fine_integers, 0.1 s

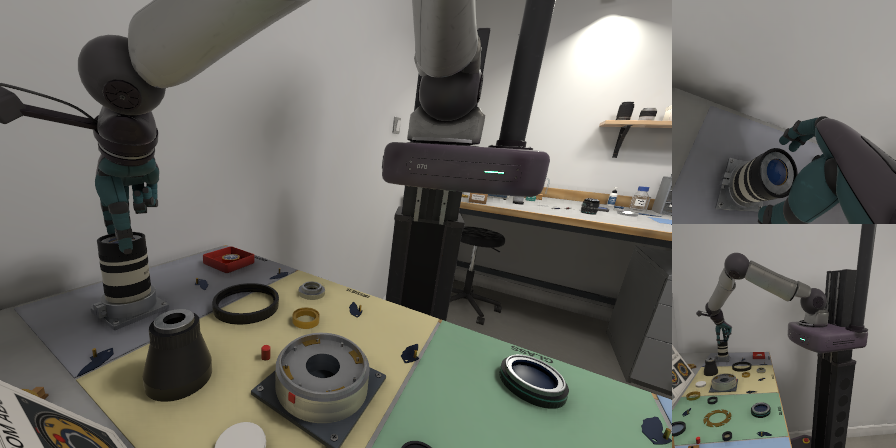R 402 -449 128, 0 0 -100, -57 -82 0, 77, tips 15 1 124, 25 93 126, 6 93 125, -10 42 58, -22 41 53. Base. Camera 727 -28 281, -93 -26 -26, -28 96 6
40174,-44895,12775,29972,-9410,-60,7747,1486,70,12436,2498,9332,12561,634,9301,12549,-992,4193,5804,-2189,4085,5264,0,0,0

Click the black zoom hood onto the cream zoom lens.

39051,-43460,17611,29978,-9409,-55,9600,1540,-1388,12244,2390,10413,12482,632,10675,12547,-993,4069,6277,-2139,3996,5639,-5,-4,-2
